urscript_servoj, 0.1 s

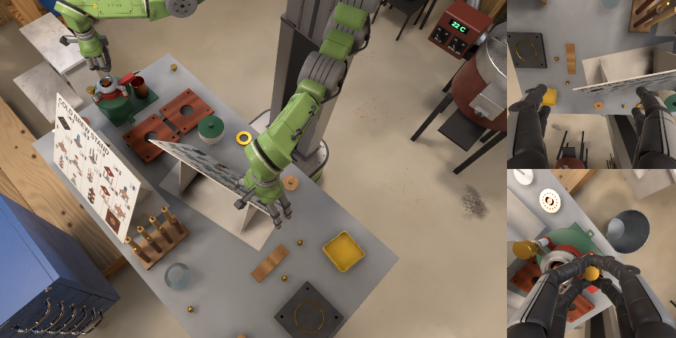R joints 28 12 40 49 135 126 -124, 516 -435 181, -1 0 -100, -63 -78 1, 0, tips 19 -3 145, 18 5 146, -18 4 146, -18 -4 146. L joints 18 -9 87 35 121 147 -167, 503 331 314, 0 0 -100, 0 -100 0, 126, tips 18 74 147, 18 -74 147, -18 -74 147, -18 74 147. Torso joints 826. Base. Camera 762 533 1188, -31 -29 -90, -72 70 3
servoj([0.4962, 0.2086, 0.6900, 0.8631, 2.3570, 2.2011, -2.1623]) # right
rq_move(255) # right
set_thumb([0.019, -0.003, 0.145]) # right
set_index([0.018, 0.005, 0.146]) # right
set_middle([-0.018, 0.004, 0.146]) # right
set_ring([-0.018, -0.004, 0.146]) # right
servoj([0.3082, -0.1617, 1.5112, 0.6063, 2.1112, 2.5575, -2.9089]) # left
rq_move(0) # left
set_thumb([0.018, 0.074, 0.147]) # left
set_index([0.018, -0.074, 0.147]) # left
set_middle([-0.018, -0.074, 0.147]) # left
set_ring([-0.018, 0.074, 0.147]) # left
set_torso([0.826])
set_base([0.000, 0.000, 0.0000])

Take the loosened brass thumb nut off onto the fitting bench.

servoj([0.4992, 0.1850, 0.7558, 0.8024, 2.3854, 2.1670, -2.6664]) # right
set_thumb([0.019, 0.032, 0.117]) # right
set_index([0.018, -0.043, 0.101]) # right
set_middle([-0.018, -0.044, 0.100]) # right
set_ring([-0.018, 0.044, 0.100]) # right
set_base([0.000, 0.000, -0.0001])
